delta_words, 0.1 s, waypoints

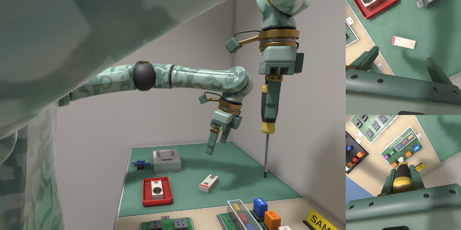R 195 78 415, -5 100 1, 30 0 95, 29. L 137 228 639, -24 96 16, 55 0 83, 108. Base. Camera 388, -1 19 98, 100 3 0

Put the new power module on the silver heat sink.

R left 1 ccw 1 close 29 L down 30 tipaway 0 B500500500
